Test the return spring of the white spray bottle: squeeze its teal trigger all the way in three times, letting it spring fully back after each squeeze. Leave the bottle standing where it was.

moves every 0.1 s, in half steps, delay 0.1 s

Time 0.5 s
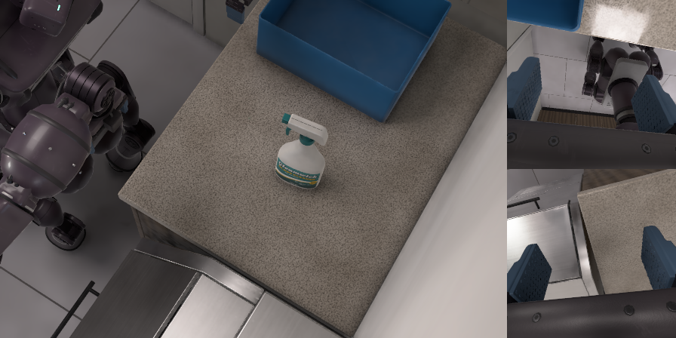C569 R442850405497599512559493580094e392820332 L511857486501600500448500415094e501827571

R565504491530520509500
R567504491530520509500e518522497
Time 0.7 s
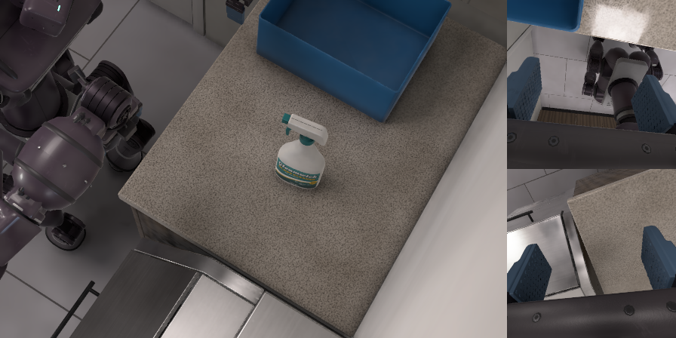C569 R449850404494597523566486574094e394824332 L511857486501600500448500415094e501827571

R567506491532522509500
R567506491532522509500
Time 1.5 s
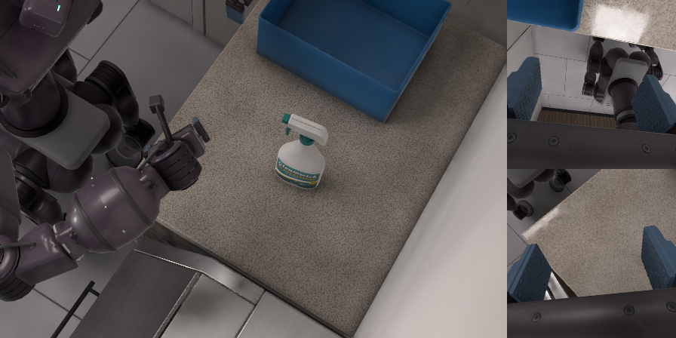C569 R481852400496573569589471536094e406836332 L511857486501600500448500415094e501827571

R570504493532520509500
R569502491532520509500
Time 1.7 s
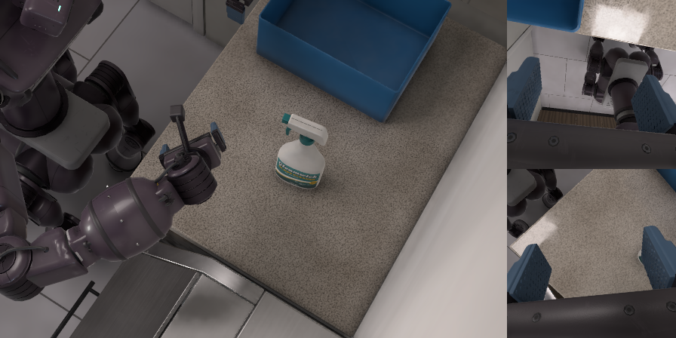C569 R487853399498566575592471528094e409840332 L511857486501600500448500415094e501827571

R569502491530522509500
R572502492530522509500e530528511
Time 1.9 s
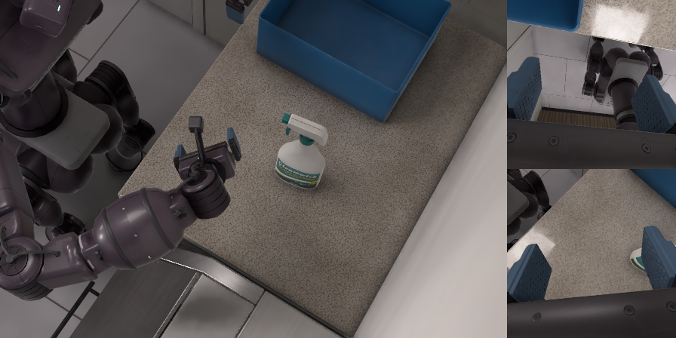C569 R496853398503555584595472514094e413844334 L511857486501600500448500415094e501827571

R572502492532522509500e533530515
R571504490532522509500e533534517
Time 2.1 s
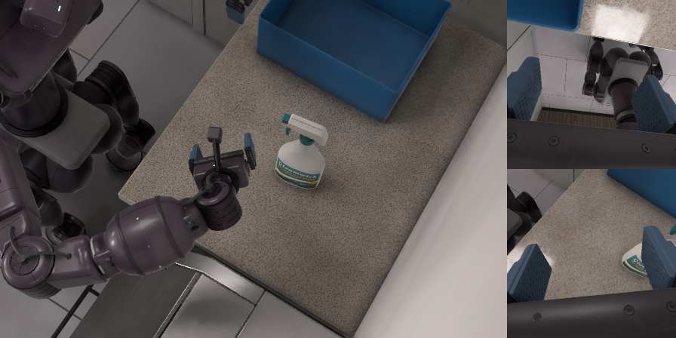C569 R504853397509544589597475503094e417847335 L511857486501600500448500415094e501827571

R569504491532520509500
R572504492532520511500
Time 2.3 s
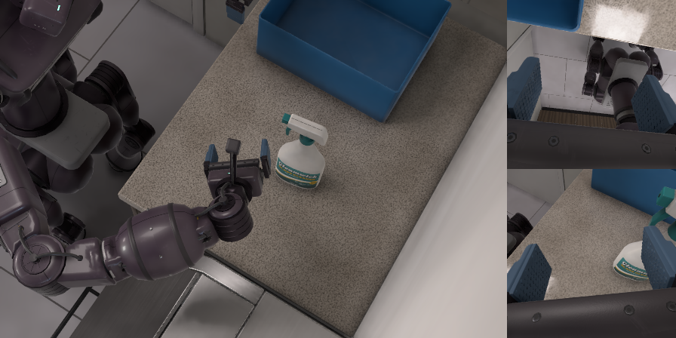C569 R510853396513537592597477496094e420851337 L511857486501600500448500415094e501827571

R574504492530522511500
R571502490530522509500
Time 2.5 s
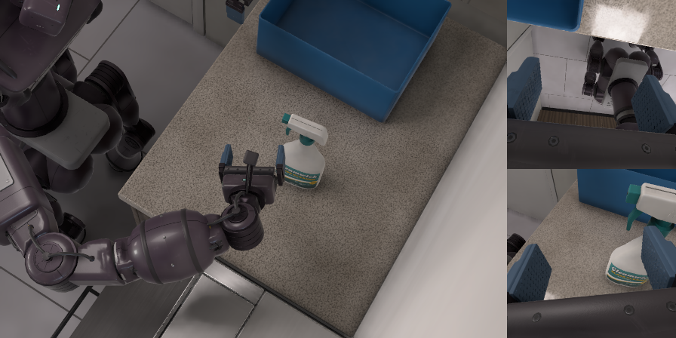C569 R518854395519526595597483485094e425855340 L511858486501600500448500415094e501827571

R565500491532522509500
R562502492532522509500
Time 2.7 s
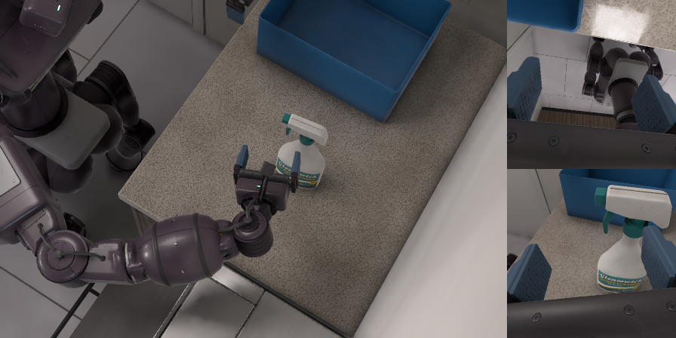C569 R525854394526516595596489476094e428859343 L511857486501600500448500415094e501827571

R552502494528520510500
R538500496524518508500
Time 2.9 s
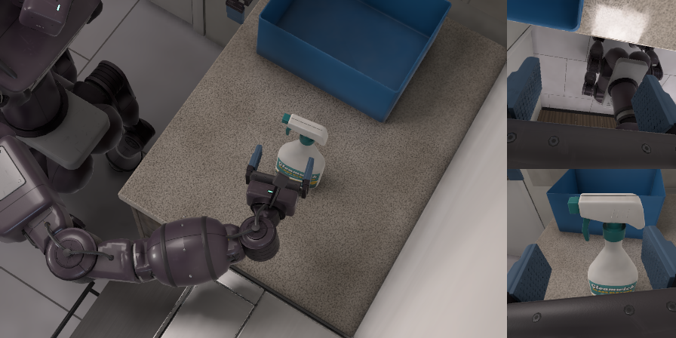C569 R532855393533507594595495468094e431863345 L511857486501600500448500415094e501827571

R522498498517512505500
hold
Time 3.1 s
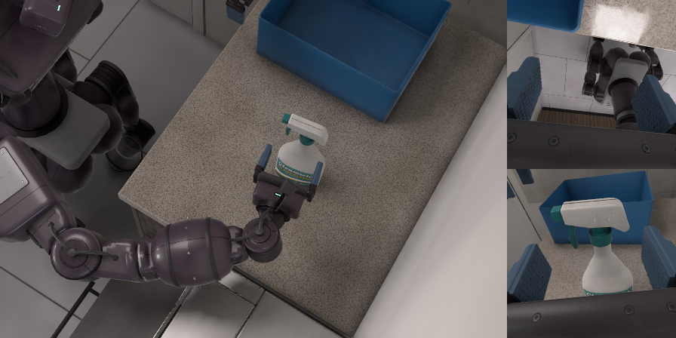C569 R534854393537501593593500463094e431865346 L511857486501600500448500415094e501827571

hold
hold
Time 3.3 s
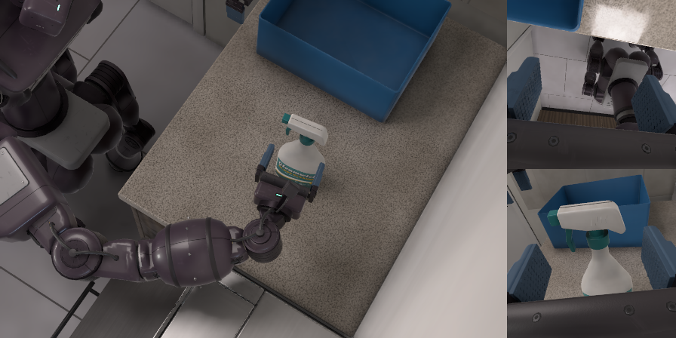C569 R534854393537500593593500463094e431865346 L511857486501600500448500415094e501827571

R500504500
R501518508
R501536518500502500500e498516498
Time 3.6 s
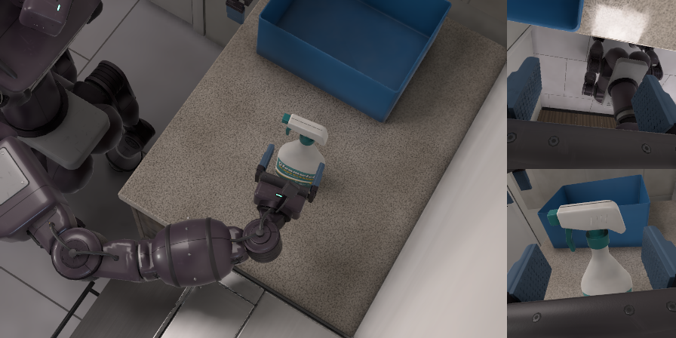C569 R534855393537500593593500463094e431866346 L511857486501600500448500415094e501827571

R505548530e500524500
R506548537500502500500e505526507
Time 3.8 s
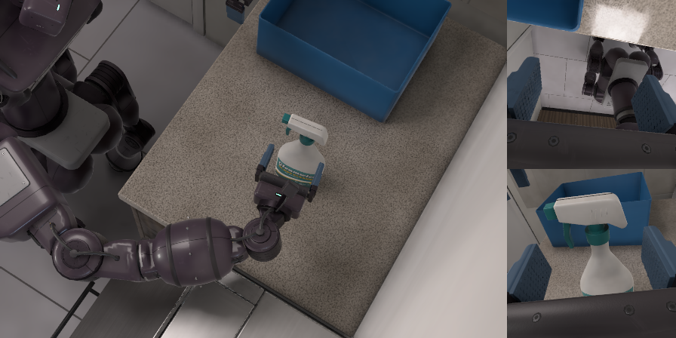C569 R535860396538500592592500462094e431868346 L511858486501600500448500415094e501827571

R512538547e510524514
R516522548500502500500e517514519
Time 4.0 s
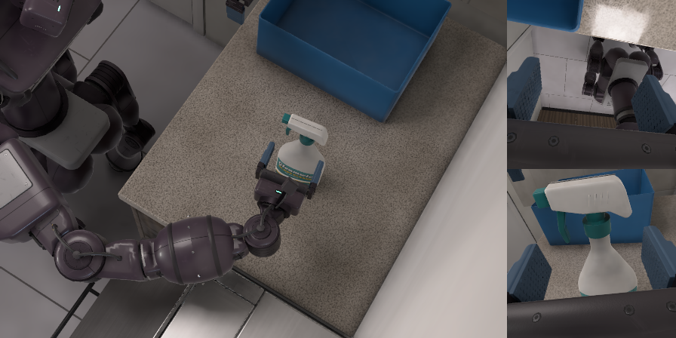C569 R536865400539500592592500461094e432871347 L511857486501600500448500415094e501827571

R518512546e520506521
R517506540e517502519
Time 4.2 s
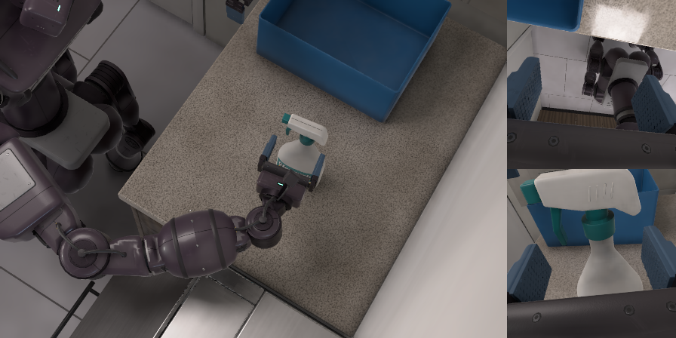C569 R538867407539500592592500461094e435872350 L511857486501600500448500415094e501827571

R514500534e517500517
R513500528e514500514
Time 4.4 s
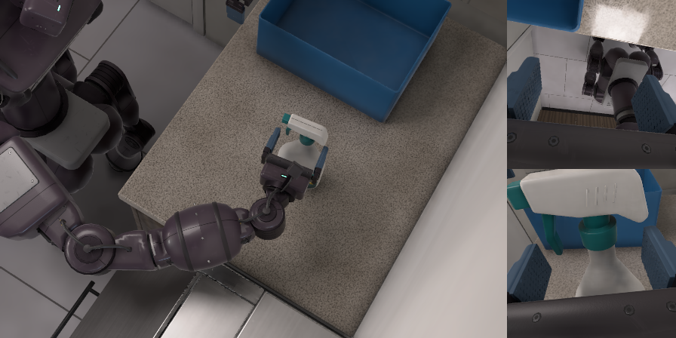C569 R539867410539500592592500461094e436872352 L511857486501600500448500415094e501827571

R509500521e510498511
R506500513
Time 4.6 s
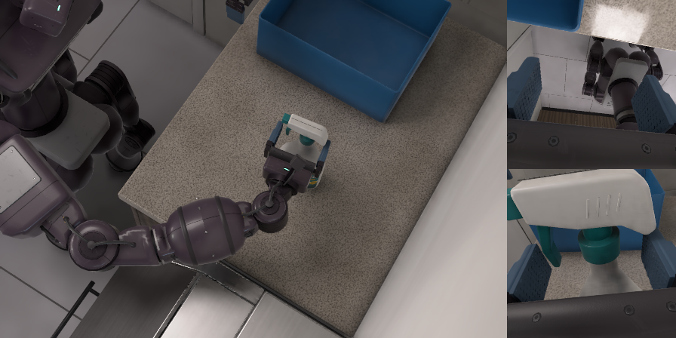C569 R540867413539500592592500461094e438872353 L511857486501600500448500415094e501827571

R501498506
hold
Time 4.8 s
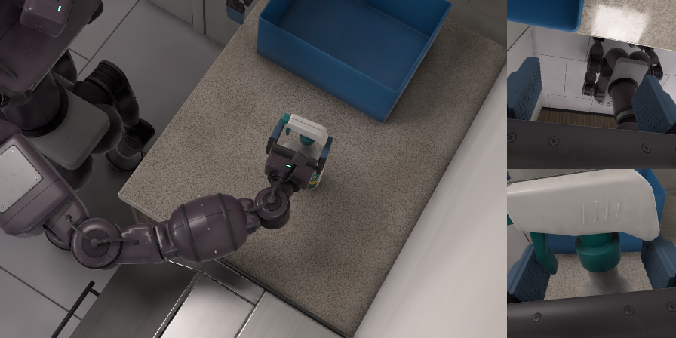C569 R541867414539500592592500461094e438872353 L511857486501600500448500415094e501827571

R500502500
hold
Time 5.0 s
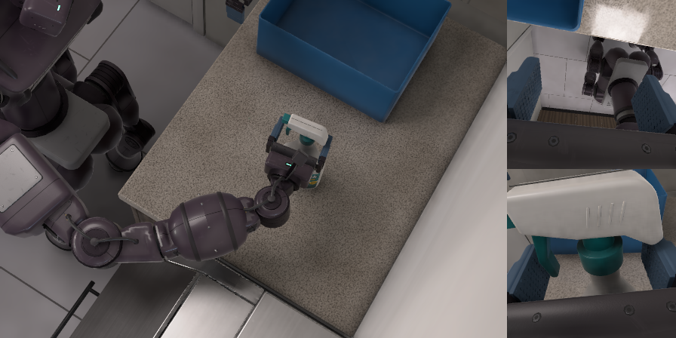C569 R541867414539500592592500461094e438872353 L511857486501600500448500415094e501827571

R500498500500500500486
hold
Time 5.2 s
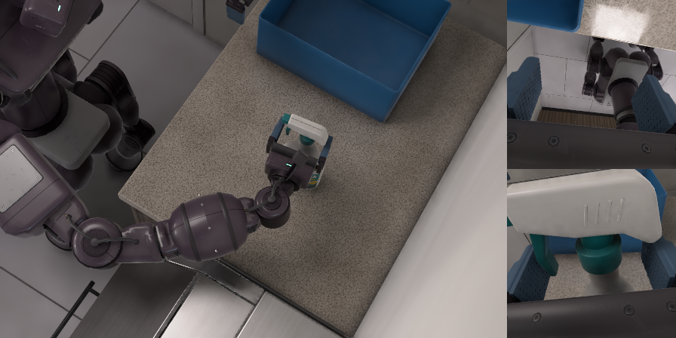C569 R541867414539500592592500461094e438872353 L511857486501600500448500415094e501827571

R500498500500500500460
R500498500500500500460
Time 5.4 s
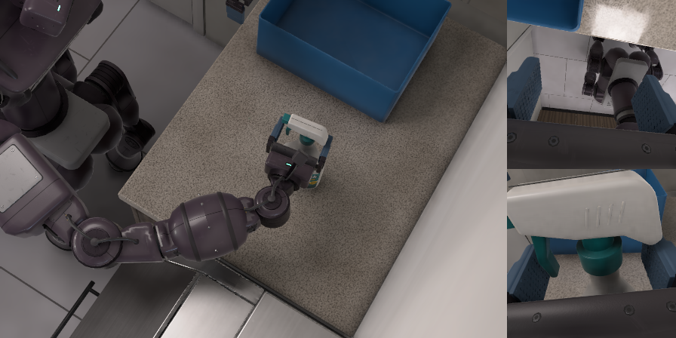C569 R541867414539500592592500461084e438872353 L511857486501600500448500415094e501827571

R500498500500500500463
R500500500
